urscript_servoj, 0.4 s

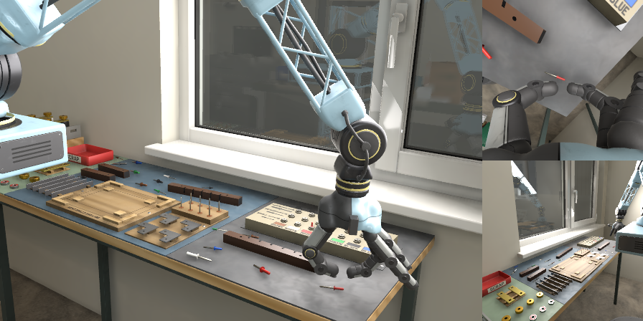R joints 76 54 16 93 -15 36 8, 387 -636 37, 6 4 -100, 48 -88 -1, 14, tips 0 -20 158, 30 124 157, 0 18 160, -30 123 159. Torso joints 513. Camera -449 -945 509, 80 53 -27, 55 -83 2
servoj([1.3198, 0.9448, 0.2813, 1.6225, -0.2669, 0.6254, 0.1353])
rq_move(231)
set_thumb([0.000, -0.020, 0.158])
set_index([0.030, 0.124, 0.157])
set_middle([0.000, 0.018, 0.160])
set_ring([-0.030, 0.123, 0.159])
set_torso([0.513])

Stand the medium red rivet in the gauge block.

servoj([1.1965, 0.9195, 0.1242, 1.6371, -0.1217, 0.5842, 0.5776])
set_ring([-0.030, 0.125, 0.157])
